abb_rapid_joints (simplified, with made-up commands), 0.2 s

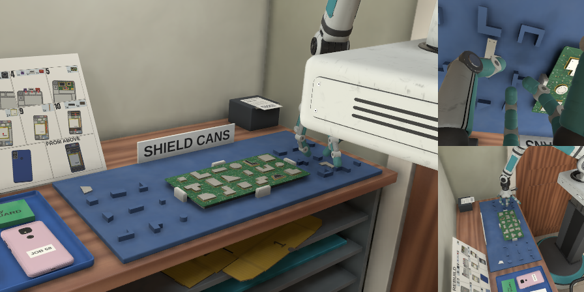R joints 38 57 97 1 26 -79, 482 -324 56, 0 1 -100, 76 64 1, 34, tips 0 -25 147, 112 -37 129, 14 20 146, -15 21 147, -113 -37 129. Torso joints 888. Base. Camera -129 623 474, 66 -66 -36, -69 -72 5
MoveAbsJ [37.7,57.2,96.5,1.0,26.4,-78.7], v10, fine, tool0;
g_MoveTo 33.5;
Set_thumb [0.0,-24.8,146.9];
Set_index [112.4,-36.9,129.2];
Set_middle [14.3,19.7,146.1];
Set_ring [-14.6,20.5,146.5];
Set_little [-112.7,-36.7,129.0];
Set_torso [887.9];
Set_base [0.0,0.0,0.0];

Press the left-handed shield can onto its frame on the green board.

MoveAbsJ [40.2,58.8,94.5,0.4,26.7,-92.6], v150, fine, tool0;
g_MoveTo 33.8;
Set_thumb [0.0,-24.7,147.0];
Set_index [112.4,-36.9,129.1];
Set_middle [14.2,19.2,146.4];
Set_ring [-14.5,20.8,146.4];
Set_little [-113.3,-37.0,129.5];
Set_base [-0.1,0.1,0.0];
